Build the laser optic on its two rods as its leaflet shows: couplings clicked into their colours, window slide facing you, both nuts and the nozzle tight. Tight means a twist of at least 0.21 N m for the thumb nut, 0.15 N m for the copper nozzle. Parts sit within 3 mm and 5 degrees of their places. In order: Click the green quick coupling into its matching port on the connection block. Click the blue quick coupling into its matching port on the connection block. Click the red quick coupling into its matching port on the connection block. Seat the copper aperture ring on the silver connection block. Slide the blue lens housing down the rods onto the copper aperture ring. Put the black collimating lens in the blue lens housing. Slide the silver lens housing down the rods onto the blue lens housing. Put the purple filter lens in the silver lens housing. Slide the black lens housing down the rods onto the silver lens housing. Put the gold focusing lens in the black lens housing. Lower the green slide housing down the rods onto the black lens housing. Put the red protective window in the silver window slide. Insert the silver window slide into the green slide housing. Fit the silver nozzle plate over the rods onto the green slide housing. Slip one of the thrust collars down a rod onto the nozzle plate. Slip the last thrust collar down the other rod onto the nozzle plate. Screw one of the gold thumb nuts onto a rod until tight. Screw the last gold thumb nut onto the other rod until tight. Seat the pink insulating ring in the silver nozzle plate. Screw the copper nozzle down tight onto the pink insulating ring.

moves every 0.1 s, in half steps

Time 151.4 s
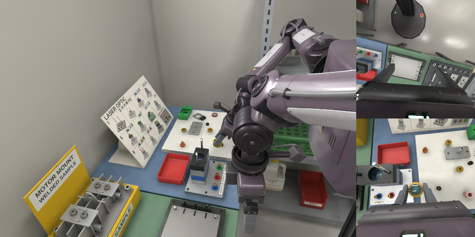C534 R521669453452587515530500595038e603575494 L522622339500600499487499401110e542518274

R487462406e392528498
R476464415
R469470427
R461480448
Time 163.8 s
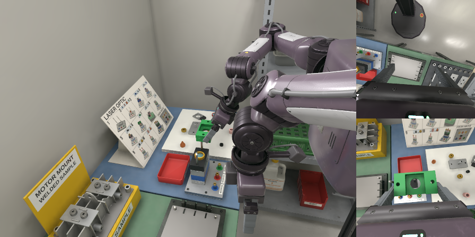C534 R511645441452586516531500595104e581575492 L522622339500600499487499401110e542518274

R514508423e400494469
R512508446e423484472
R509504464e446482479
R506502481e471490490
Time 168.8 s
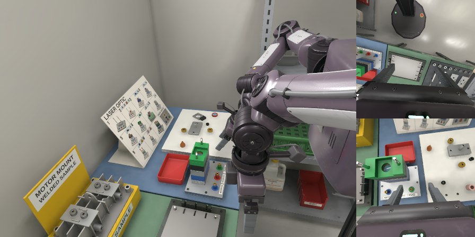C534 R523665449453587517533500594060e601575494 L522622339500600499487500401110e542518274

R508516603500504500500
R506516602501504501500
R509518602501504501500e555494488
R509516602500504500500e541498489
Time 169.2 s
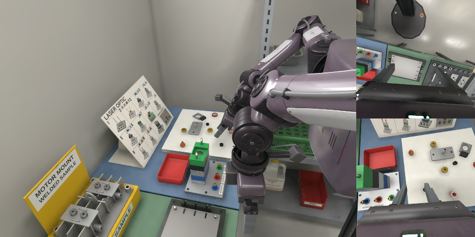C534 R524670472454587518536500593046e617572491 L522622339501600499487500401110e542518274

R508514603500504500500e528500493
R508516603500506500500
R509518602
R509516602501504501500
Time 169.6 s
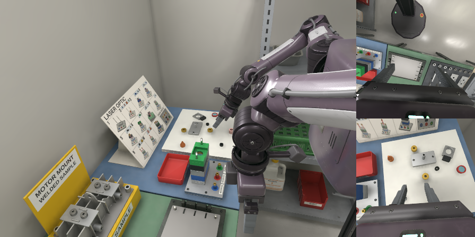C534 R526674496454587519539500592046e621572490 L522622339500600499487499401110e542518274

R509516602501506501500
R509516602500506500500
R509516602500504500500
R508516600501504501500
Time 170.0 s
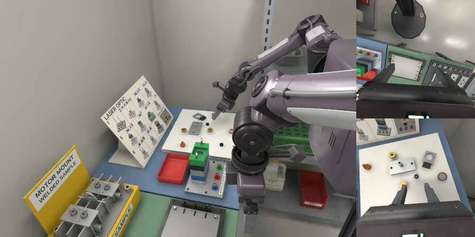C534 R527678519455587521543500590046e618572491 L522622339500600499487500401110e542518274

R509516599500506500500
R509512590
R507510575503504500500
R506508552
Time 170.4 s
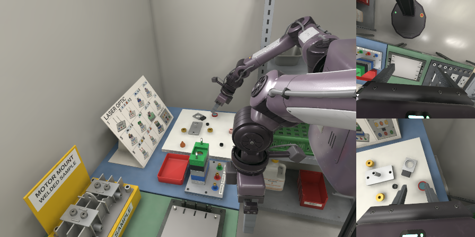C534 R529682539456587523546500589046e611573492 L522622339500600499487499401110e542518273

R504502534500502500500
R505498515
hold
hold
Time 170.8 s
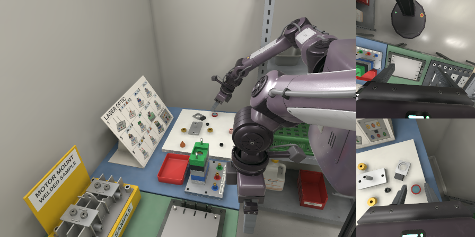C534 R529682544456587523546500589046e608574493 L522622339500600499487500401110e542518273

R501498499
R501500499
R500512497
R501524496501500501500
R501532496
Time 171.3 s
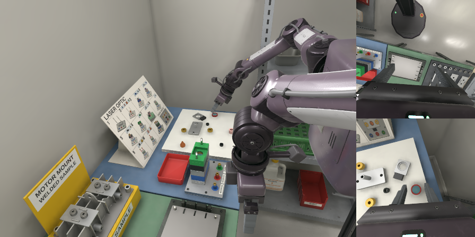C534 R529684543456587523546500589046e606575493 L522622339500600499487499401110e542518273

R501534499
R501530499
R503520497
R503508497
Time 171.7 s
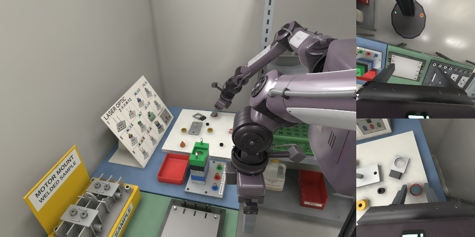C534 R529692543455586523546500589046e601577494 L522622339501600499487499401110e542518273

hold
R503498497
R501498499500500500460
R501498499500500500460
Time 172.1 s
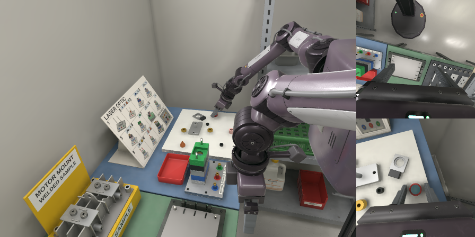C534 R529693544455586523546500589046e601577494 L522622339500600499487500401110e542518273

R500498497500500500460
hold
R503496497500500500460
R503496497
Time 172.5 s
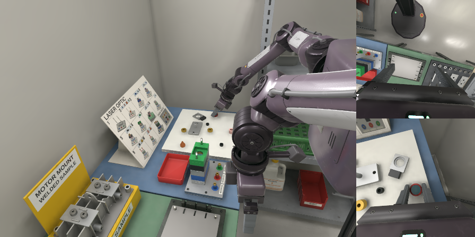C534 R529693543456587523546500589032e601577494 L522622339501600499487499401110e542518273

hold
hold
R501480499
R501462499
R499446499500502500500
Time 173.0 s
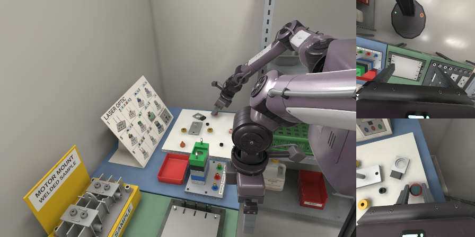C534 R529689543456586523546500589032e604576493 L522622339501600499487499401110e542518273

R491442495500506500500
R480456489500514500500
R467476486500520500500
R456490483500526500500
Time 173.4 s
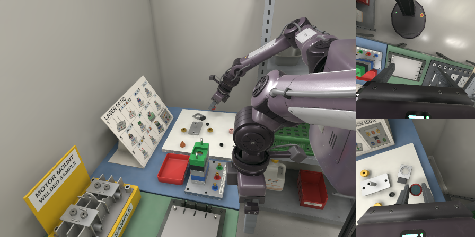C534 R525680542458586527555500584032e607574493 L522622339500600499487500401110e542518273

R450496480500532500500
R454496482501532499500
R461494483501526499500
R471494487501520501500
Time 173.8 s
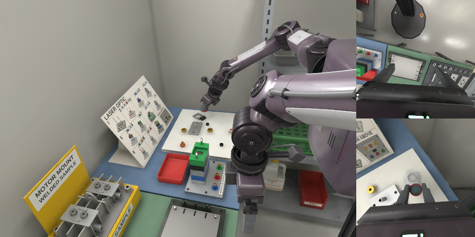C534 R514680538466587536572500570032e598576494 L521622339501600499487499401110e542518273

R483496492501514501500
R493498496
hold
R501498496
